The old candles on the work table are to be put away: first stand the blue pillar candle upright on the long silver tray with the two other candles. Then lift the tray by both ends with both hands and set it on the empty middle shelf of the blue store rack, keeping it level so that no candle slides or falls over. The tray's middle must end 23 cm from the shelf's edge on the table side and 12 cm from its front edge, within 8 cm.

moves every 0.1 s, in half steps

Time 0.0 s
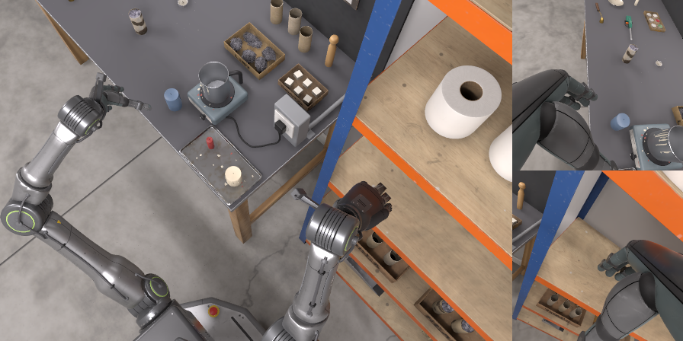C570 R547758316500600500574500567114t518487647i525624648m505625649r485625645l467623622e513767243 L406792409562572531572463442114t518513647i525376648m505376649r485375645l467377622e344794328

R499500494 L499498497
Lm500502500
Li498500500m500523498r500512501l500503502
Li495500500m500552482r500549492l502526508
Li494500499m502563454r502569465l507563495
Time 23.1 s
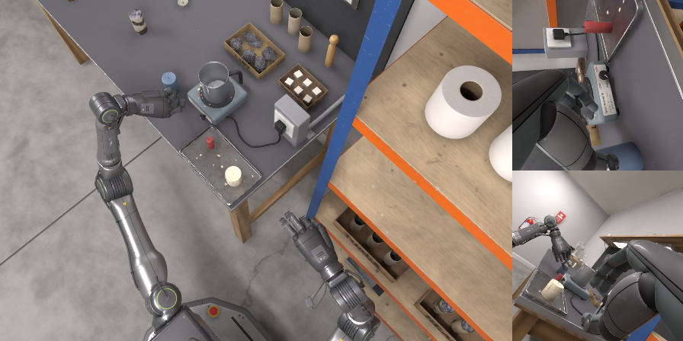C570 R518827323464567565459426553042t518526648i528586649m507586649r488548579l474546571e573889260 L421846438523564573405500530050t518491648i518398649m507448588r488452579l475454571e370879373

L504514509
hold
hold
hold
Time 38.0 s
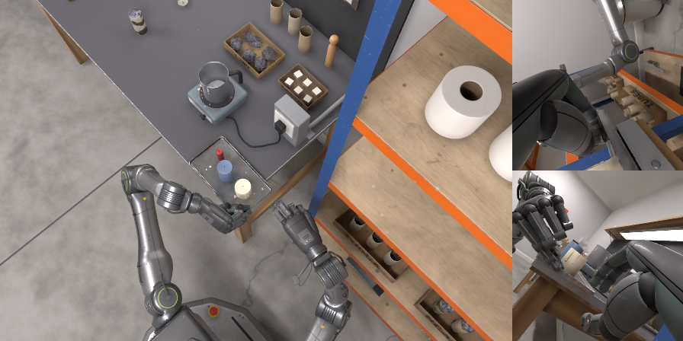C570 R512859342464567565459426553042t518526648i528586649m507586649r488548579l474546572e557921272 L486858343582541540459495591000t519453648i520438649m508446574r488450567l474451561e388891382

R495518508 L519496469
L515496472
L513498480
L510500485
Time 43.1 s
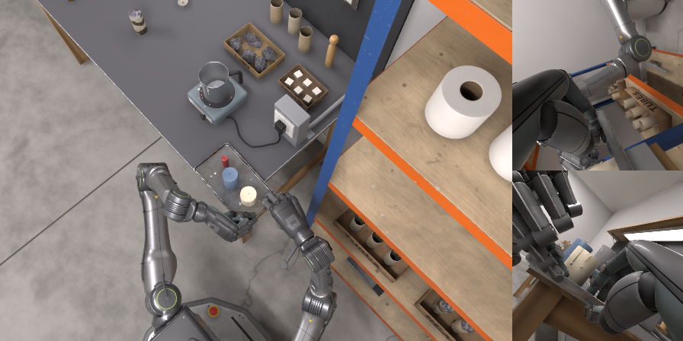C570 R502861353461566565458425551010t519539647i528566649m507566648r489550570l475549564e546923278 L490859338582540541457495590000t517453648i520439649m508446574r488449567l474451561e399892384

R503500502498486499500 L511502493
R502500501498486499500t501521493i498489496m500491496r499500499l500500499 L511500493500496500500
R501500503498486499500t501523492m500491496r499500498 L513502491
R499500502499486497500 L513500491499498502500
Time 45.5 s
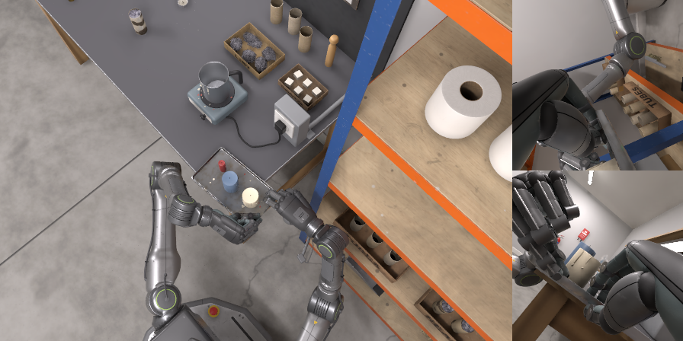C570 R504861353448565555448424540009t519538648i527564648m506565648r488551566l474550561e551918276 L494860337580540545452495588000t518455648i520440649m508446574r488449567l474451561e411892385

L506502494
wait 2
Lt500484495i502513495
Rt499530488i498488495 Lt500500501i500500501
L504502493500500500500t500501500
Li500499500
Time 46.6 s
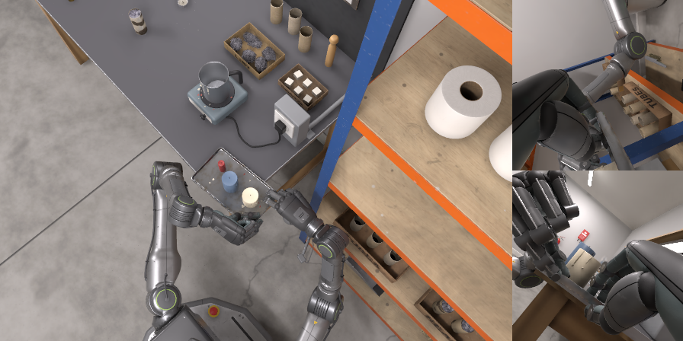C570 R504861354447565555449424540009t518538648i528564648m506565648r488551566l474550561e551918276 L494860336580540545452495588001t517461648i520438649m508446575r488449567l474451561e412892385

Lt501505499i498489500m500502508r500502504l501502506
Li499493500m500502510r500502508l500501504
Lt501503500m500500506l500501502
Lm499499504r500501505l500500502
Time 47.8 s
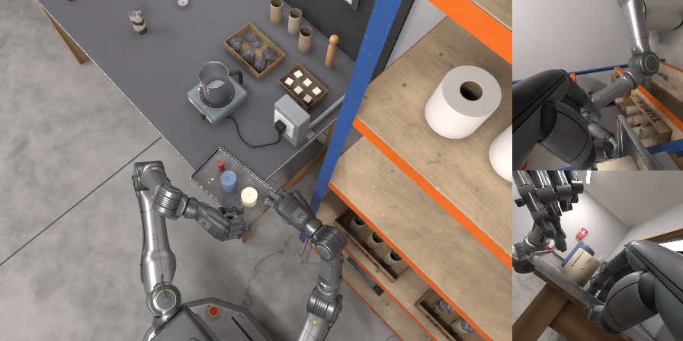C570 R503861354448565556450424541009t518538648i528564648m507565648r488551566l474550561e550919277 L481851336578553533456510589023t518473648i518417649m507448588r488452578l475453570e394885382

R495498497499506494500 L413482549454506514500
R497498498499506494500 L413484556454508514500
R497498498 L415488560452508513500i500499500
R497496498498506496500 L418490567452506513500
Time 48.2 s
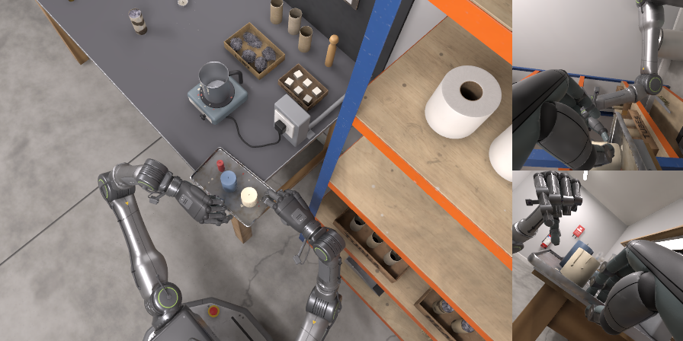C570 R503860354450565558451424543009t517538648i528564648m507565648r488551566l474550561e550920277 L466849344574566513458531585028t518476648i518413649m507448588r488452578l475453570e367883373

L424494573454506514500
L428498578457506513500
L434506584459506512500
L436510587459506512500
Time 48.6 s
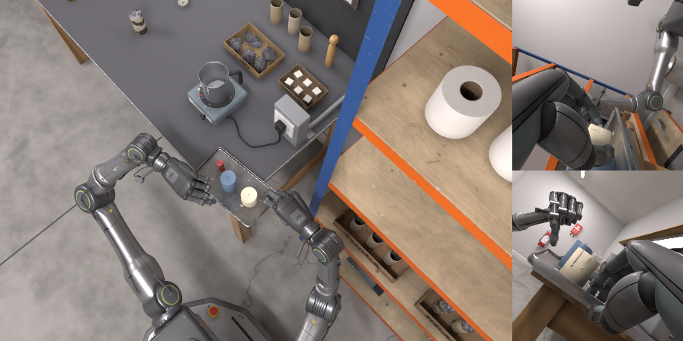C570 R503860354451565559452424544009t516539648i528564648m507565648r488551566l474550561e549920277 L454848357570571491459550576028t518476648i518412649m507448588r488452578l475453570e353879364

R499498497 L437512590459506512500
L438514591458506514500
L442516586461506513500
L451514575467506512500
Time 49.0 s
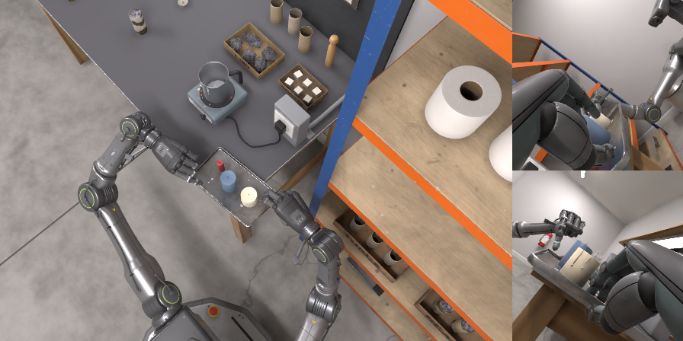C570 R503860354451565559452424544009t516539648i528564648m507565648r488551566l474550561e550920277 L443850371565571471457565563028t518476648i518412649m507448588r488452578l475453570e356885367

L460512560474504512500
Rt503530488i497487495m500493497 L471508543480504509500
R498498499 L481506526
L493504512495502504500
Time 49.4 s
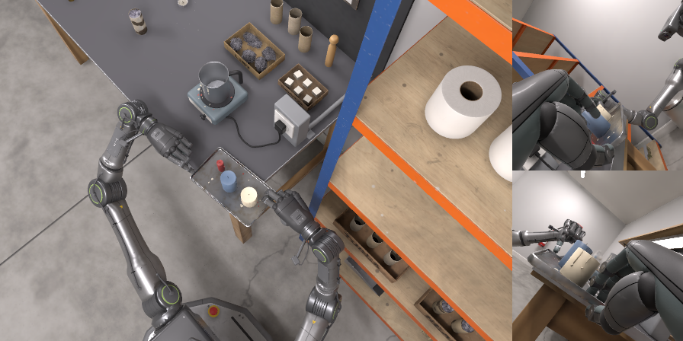C570 R503860354451565559452424544009t517539648i528564648m507565648r488551566l474550561e550920277 L437852380561569460456571555028t518476648i518412649m507448588r488452578l475453570e361890372

hold
hold
hold
L500512496499500502500
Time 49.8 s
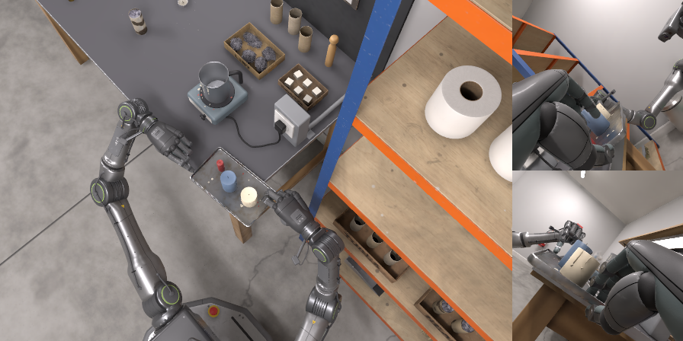C570 R503860354451565559452424544009t517539648i528564649m507565648r488551566l474550561e550920277 L437852380560569460455571555028t518476648i518412649m507448588r488452578l475453570e362891372

L504526490496500502500
L507538485495500504500
L510540480494500506500
L514532478
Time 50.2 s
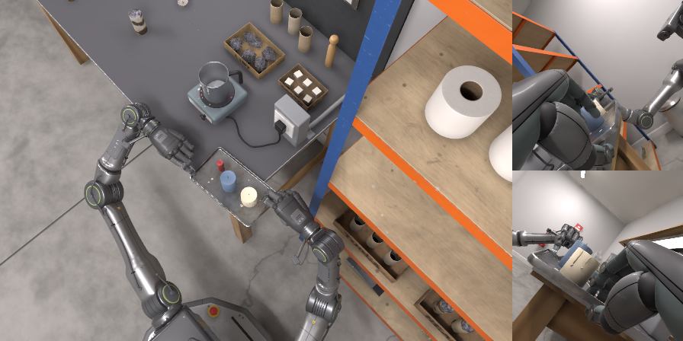C570 R503860354451565558452424544009t517538648i528564649m507565648r488551566l474550561e550920277 L438858379558569458454571553028t518476648i518412649m507448588r488452578l475453570e357891369

L517522477
L518512476
Rt504530488m500493498 L515504479
L510502485
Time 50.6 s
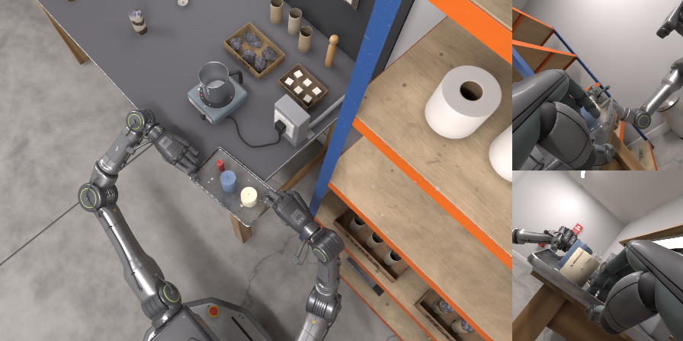C570 R503860354451565558452424544009t517538648i528564649m507565648r488551566l474550561e550920277 L441861375557570457453571552028t518476648i518412649m507448588r488452578l475453570e353889366

L505498492
hold
Lt500498500i500501500
Lt500495500i500505500
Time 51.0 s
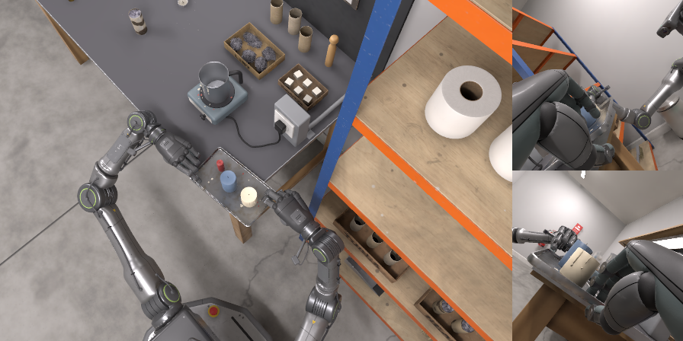C570 R503860354451565559452424544009t517538648i528564649m507565649r488551566l474550561e550920277 L442861374557570457453571552027t518475648i518413649m507448588r488452578l475453570e353889366

Lt500495500
Lt500495500i500505500
Lt500496500i500505500m500500501
Lt500496500i500505500
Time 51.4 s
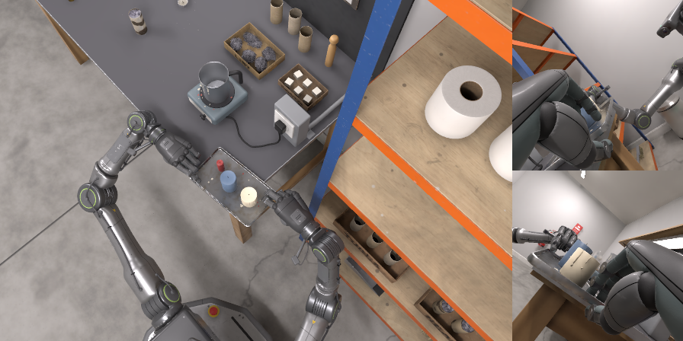C570 R503860354451565559452424544009t517538648i528564649m507565649r488551566l474550561e550920277 L442861374557570457453571552018t518469648i518419649m507448588r488452578l475453570e353889366

Lt500496500i500505500
Rt505531487i497487494 Lt500496500i500505500
Lt500496500i500505500
Lt500496500i500505500
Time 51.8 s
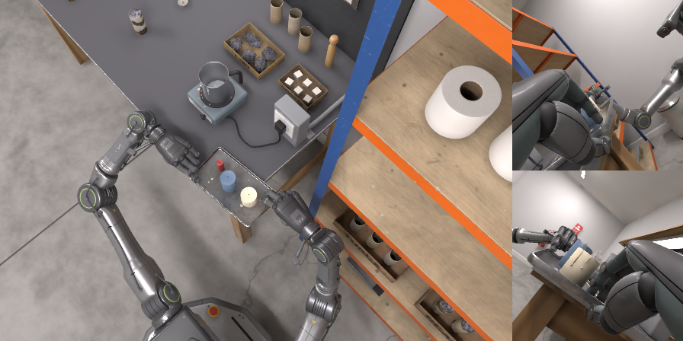C570 R503860354451565559452424544009t517538648i528564648m507565649r488551566l474550561e550920277 L442861374557570457453571552010t518464648i518425649m507448589r488452578l475453570e353889366

Lt500496500i500505500
Lt500496500i501505500
Lt499500500i501506500
Lt500501500i501506500
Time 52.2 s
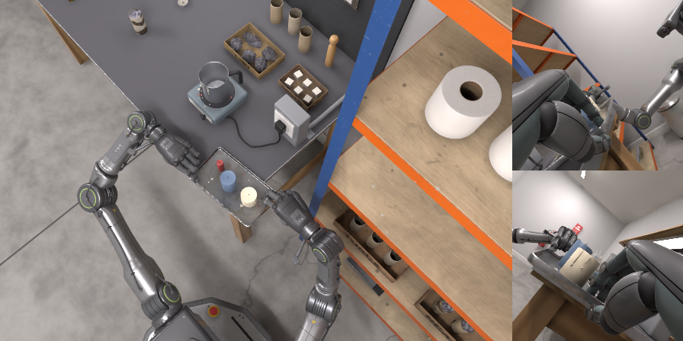C570 R503860354451565559452424544009t517538648i528564648m507565649r488551566l474550561e549920277 L442861374557570457453571552005t518463648i519431650m507448589r488452578l475453570e353889366

Li500506500
Lt501492498i501506498m500500499
L499500497t501490497m500500497r500500498l500500499
Lt500488497i501507497r500500497l500500498
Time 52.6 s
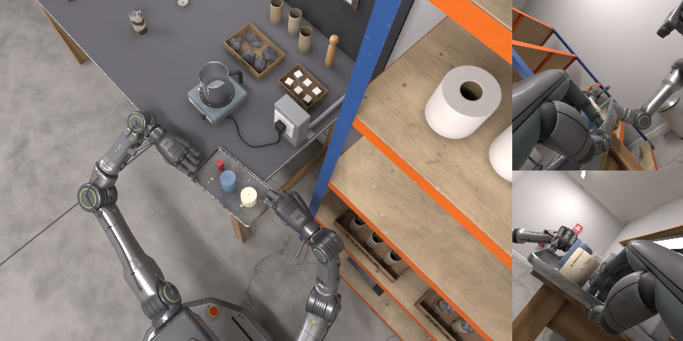C570 R503860354451565559452424544009t517538648i528564648m507565649r488551566l474550561e549920277 L442861374558570457453571552003t518461648i519433649m507448587r488452577l475453570e353889366

Li501508497m500500497l500500497
R499498497 Lt500489498i501510497m500500497r500499497
Lt501488497i502511496m500500497l500500498
Lt501487496i502512496m500500497r500499498
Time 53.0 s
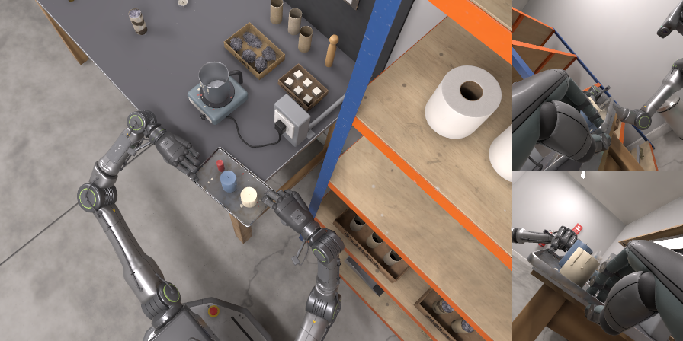C570 R503860354451565559452424544009t518538648i528564648m507565649r488551566l474550561e550920277 L441861374558569457453571552002t518461648i519434649m507448584r488451574l474453567e353888366

Lt501486496i502512496r500500498
R498496499 L499496497501500503500t501485496i502513496m500500498l501499499
R498490499495500497500 L499490497498500503500t501483495i503514495
R498484499491500499500 L502484497495500504500i503515494r500499498l500499499
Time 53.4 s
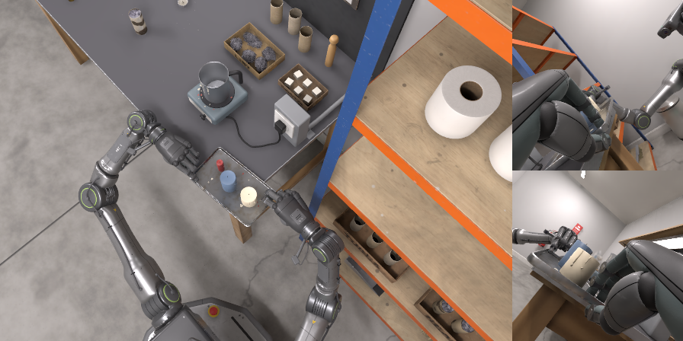C570 R503860354451565558452424544008t518538648i528564648m507565649r488551566l474550561e550919277 L442860375557570456452571551002t519461648i520435649m508448581r488451572l475452566e354889367

R498482499488500500500 L502478497493500503500t501480494m500500499l500500499
R499482497 L500478496495500504500
R498482499491500499500 L500480496495500504500t500477492i502515494m500500498l500500499
R498486499 L500484496t500476492i502516494r499500499
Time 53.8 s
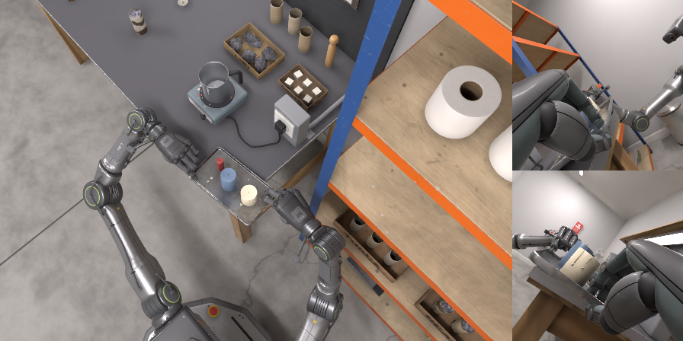C570 R503857354450567555453425548008t518538648i528564648m507565649r488551566l474550561e550916277 L442858374556569453451572549002t519462649i520436649m508448579r489451571l474452564e357891369

Lt501474491i503517493l500499499
hold
R498496496498502496500 Lt501472490i503518492m500499498r500499498l501500499
L499496494502500501500t499471489i502519491l501500499
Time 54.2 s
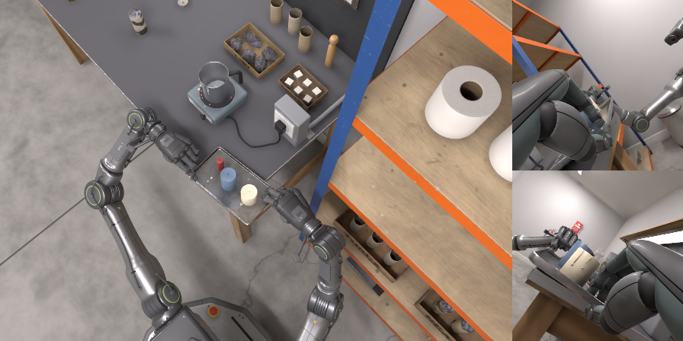C570 R503857354450567555454426548008t518538648i528564648m507565649r488551566l474550561e551914277 L442857375555569453451573548002t520462649i521437649m508447578r488450569l474451563e357891370

Lt499470489i502520491l501500499
Rt506531488m500495498 Lt501470488i503521490m500500499r500499499l500499499
hold
R498492499500500496500 L500492496504500500500t501469488i503523489m500500499r500499499l500500499
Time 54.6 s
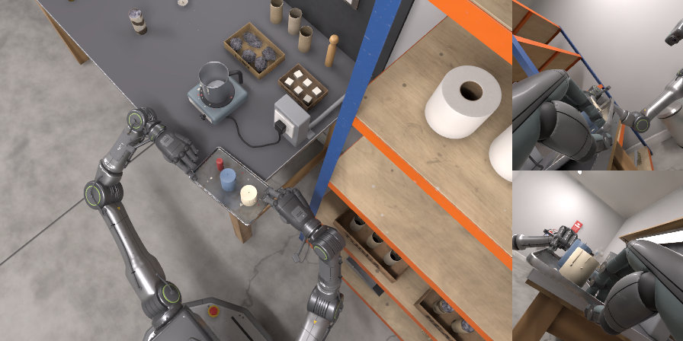C570 R503857354450567555454426548009t518538648i528564648m508565649r488551566l474550561e551915277 L442857374556568453451573547002t521462648i522437649m508447576r488449568l474450562e357891369

R499488497503500495500 L499486494507500500500t500468487i502524488m500500499r500500499
R498482496506500494500 L499480494513500499500
R496480495509500494500 L500478493513500499500
R496480495509500494500 L499478494513500499500
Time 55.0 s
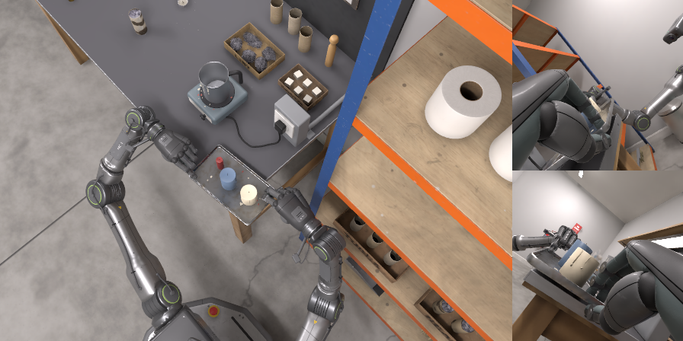C570 R503854354451565558453424545009t518538648i528564648m508565649r488551566l474550561e551914277 L442854374557570456452571551002t519462648i520438648m508447576r488449567l474451561e359891370

R498480496509500494500 L499480494513500499500
R498482496507500493500 L500480496
R498484496 L501484494510500499500
R498490496501502494500 L501488494
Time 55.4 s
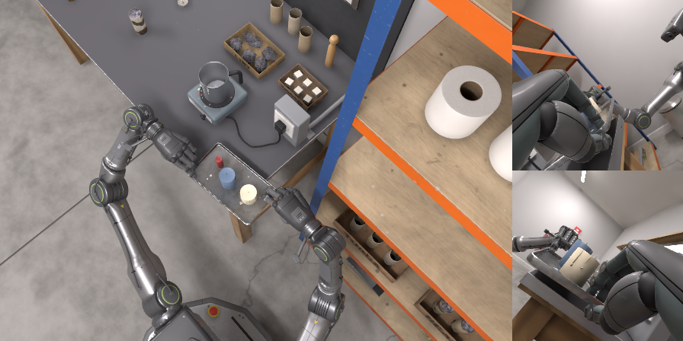C570 R503852354452563561451423541009t518538648i528564648m508565649r488551566l474550561e551913277 L442852374558571459453570554002t519462648i520438648m508447576r488449567l474451561e361891372

Li504522489m500500499r500499499l500499499
hold
R498496499499500497500
hold
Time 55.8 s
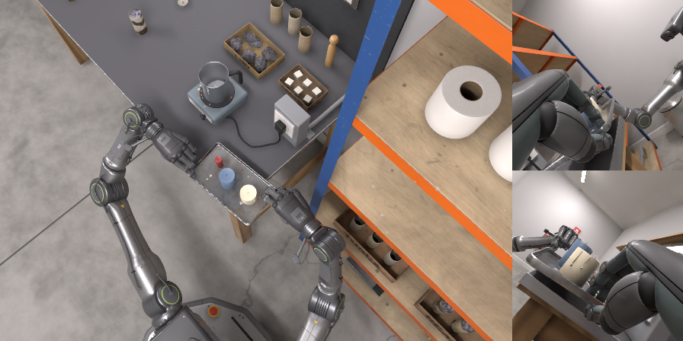C570 R503852354452563561451423540009t518538648i528564648m508565649r488551566l474550561e551913277 L442851374558571459453570554002t520462648i521438648m508447575r488449567l473450561e362891372

hold
L499498494503500502500
R497494498 L499494494
R497486498t506532487e496482502 L499486494e507492504
R497474498e496470502 L499474497e507478504
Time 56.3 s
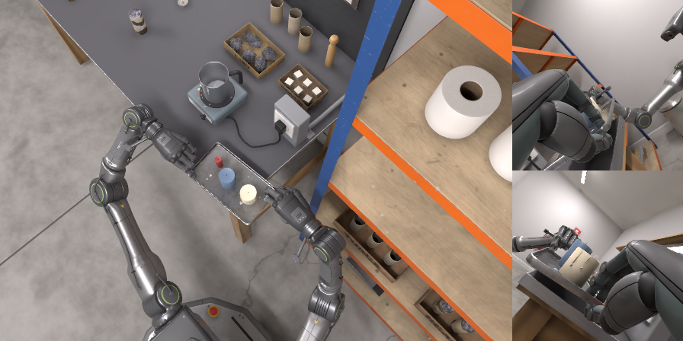C570 R503851354452562561451423540009t518538648i528564648m508565649r488551566l474550561e551912277 L442851374558571460453570554002t520462648i521437648m508447575r488449567l473450560e362890372

R498458496e496454502 L500460496e505464503
R498446496e496442502 L499446494e510454506
R498434496e499430502 L499436494e517452511
R498434499e499428502 L500434496e520452510
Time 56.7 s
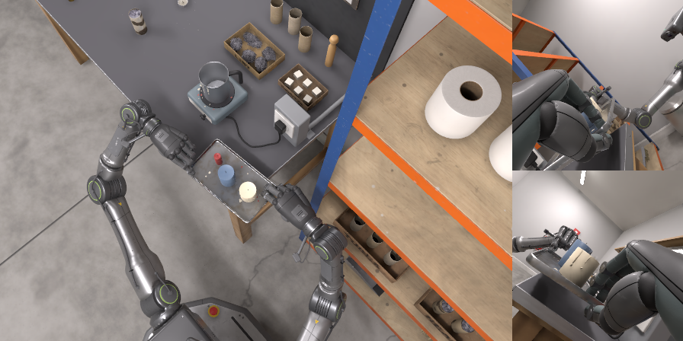C570 R503843354452562561451423540009t518538648i528564648m508565649r488551566l474550561e551904277 L442843374558571460453570554002t520462648i521437648m508447575r488449567l473450560e362883372

R498438499e499432502 L500438496e515450510
R499440497e497434501 L500440496e512450507
R498440496e496436502 L500442496e510450506
R498440496e496436502 L500442496e510450506
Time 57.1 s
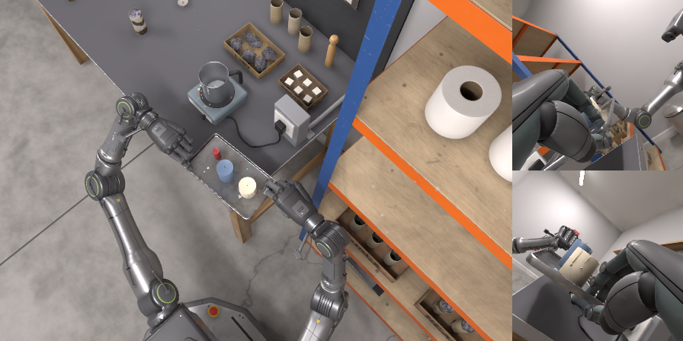C570 R503833354452562561451423540009t518538648i528564648m508565649r488551566l474550561e552894277 L442833374558571460453570554001t520462648i521437648m508447575r488449567l473450560e363873373

R498442496e496438502 L500442496e508450505
R498444499e496438502 L499444494e507448504
R497444498e496440502 L499444494e507450504
R497446498e496440502 L499446494e507450504
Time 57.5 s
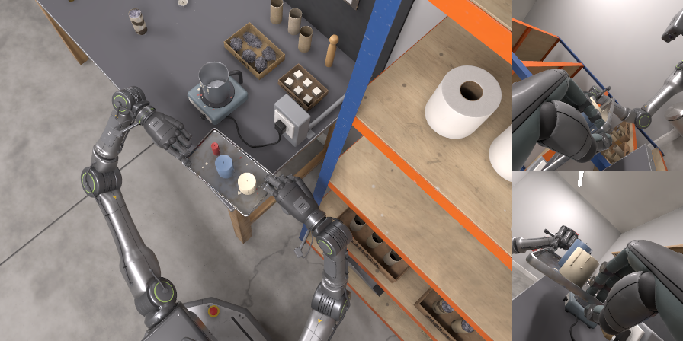C570 R503824354452562561451423540009t518538648i528564648m508565649r488551566l474550561e551885277 L442823374558571460453570554001t520461648i521437648m508447575r488449567l473450560e363864373

R498446496e496442502 L500448496e507452504
R499444497e496440502 L500446496t500467487i503521490e508450505
R499444497e496440502 L500444496e508450505
R498444496e496438502 L500442496e508448505
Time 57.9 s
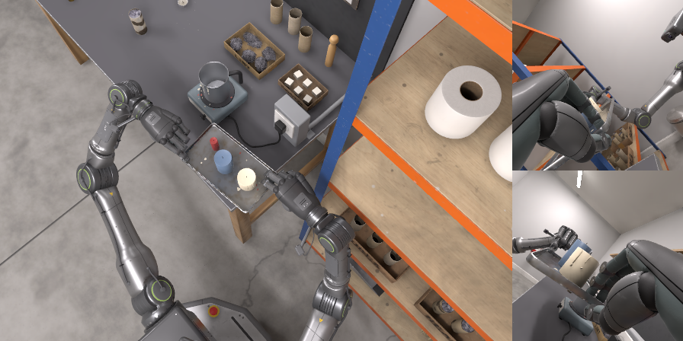C570 R503814354452562561451423540009t518538648i528564648m508565649r488551566l474550561e552876277 L442814374558571459453570554001t519461648i520438648m508447575r488449567l473450560e363855373

R498448496e496442502 L500448496e502448501
R498458496e493452503 L500458496e495450497
R497470498 L500472496e497466498
Le502484501
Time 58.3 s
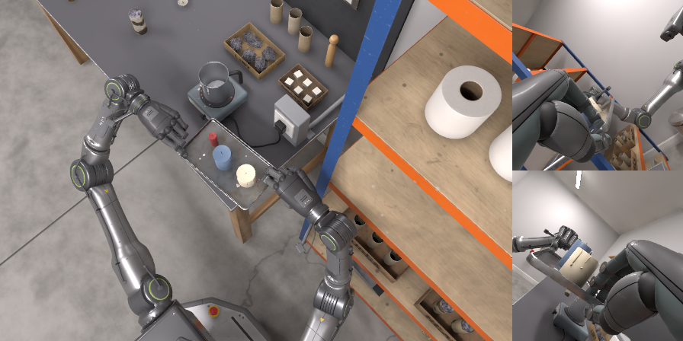C570 R503807354452562562451423540009t518538648i528564648m508565648r488551566l474550561e551869277 L442807374558571459453570554001t519461648i520438648m508447575r488449567l473450560e362846372

hold
hold
R498496496 L500496493
hold
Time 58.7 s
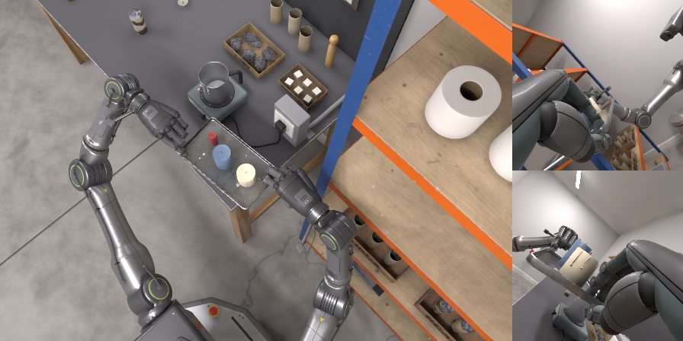C570 R503807354452562561451423540009t518538648i528564648m508565648r488551566l474550561e551868277 L442807375558571459453570554001t519461648i520438648m508447575r488449567l473450560e361845372

hold
R509496489 L511496486
R522496480495502497500t506533486i497488495 L525496478504498500500
R540496466 L543496465
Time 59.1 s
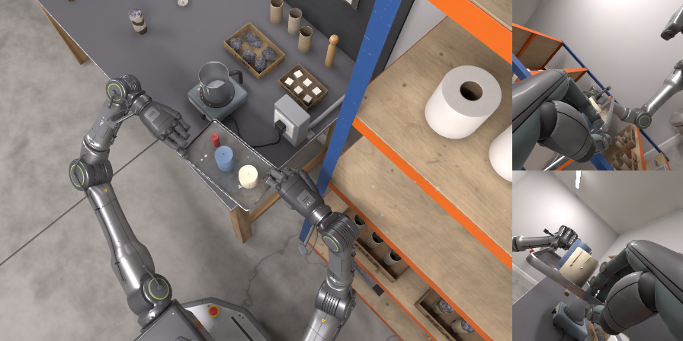C570 R505807352452563561451423541009t518538648i528564648m508565649r488551566l474550561e553868276 L444806373558571460453569554001t519462648i520438648m508447575r488449567l473450560e362845372

R554496456 L556496455503496499500
R565496449496504495500 L568498448503496499500
R573496444495504497500 L575498443502494497500
R575494443495504497500 L579496441
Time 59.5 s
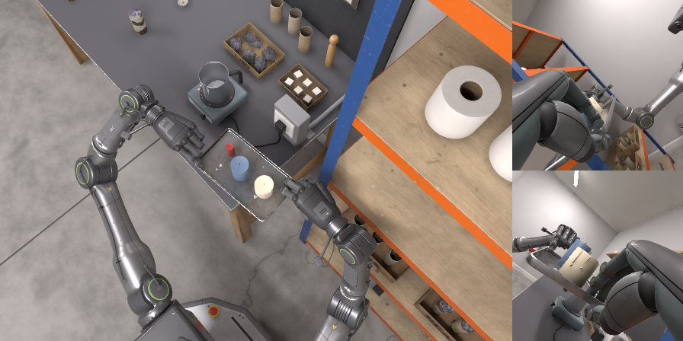C570 R517807344453563561452423542009t518538648i528564648m508565649r488551566l474550561e562869270 L455807365560570461453570553001t518462648i520438648m508447575r488449567l473450560e365847374

R576494442 L579496441502494497500
R575496441495504497500 L578496443504494498500
R575498441 L576498442504494498500i504520491
R571496443493504496500 L573498444504494498500
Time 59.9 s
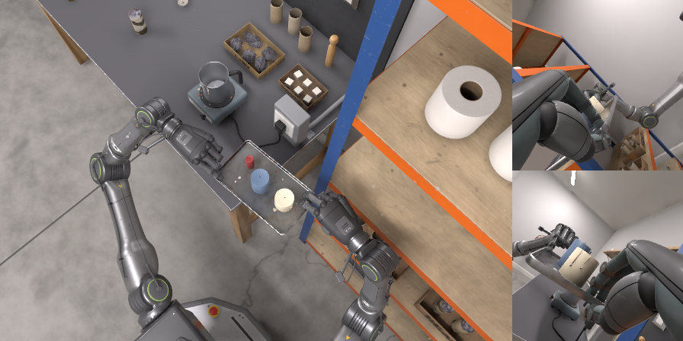C570 R530806334453564561453423544009t518538648i528564648m508565649r488551566l474550561e573869261 L469807356562569463452571553001t518462648i520438648m508447575r488449567l473450560e374851379

R565496449 L569498446502494497500
R556496455 L559496454
R547498463495502497500 L549496462
R534496472 L537496471503496499500
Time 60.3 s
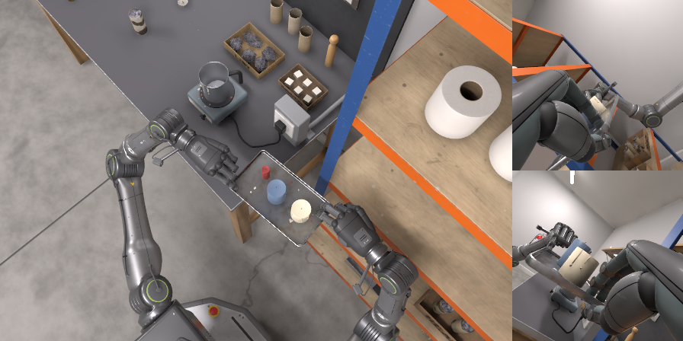C570 R540806327454565561453424545009t518538648i528564648m508565649r488551566l474550561e581868253 L479806349564568464453571552001t518462648i520438648m508447575r488449567l473450560e385855382

R523496479 L525496478t503466486i504519491
R511496486 L514498485
hold
L502498497
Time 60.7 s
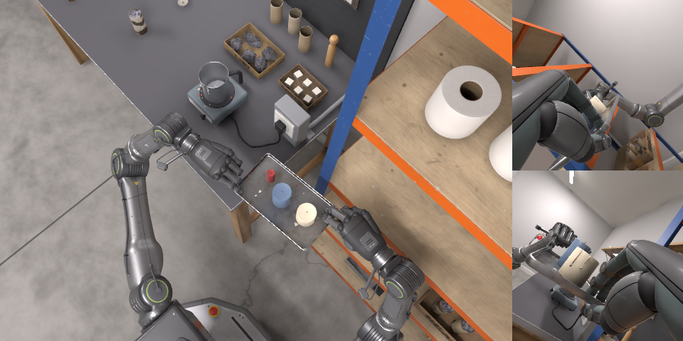C570 R542806325454565561454424546009t518538648i528564648m508565649r488551566l474550561e583867250 L481806347564568464453572551001t518462648i520438648m508447575r488449567l473450560e389856383

hold
hold
R497498498
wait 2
Re497494505 Le503498502
Rt508533486i497489496e495494504 L499498497t504466486i504518492e500496500
Re495494504 Le496492500
Re496494502 L499500497e494492499
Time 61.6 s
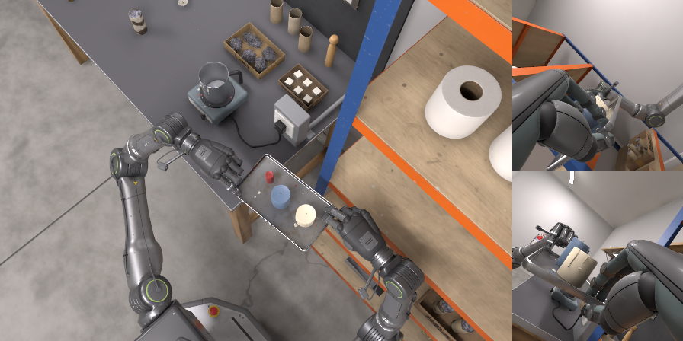C570 R542806325454565561453424545009t517538648i527563648m508567649r488551566l474550561e583867250 L482806347565567465453572550002t525463649i532439648m508447575r488449567l473450560e387855383

Re496494502 Le491490499
R501500498e497494501 Le491488499
Re496492502 Lt496464485i490518491e491486499
Ri499491496e496492502 Le489484498
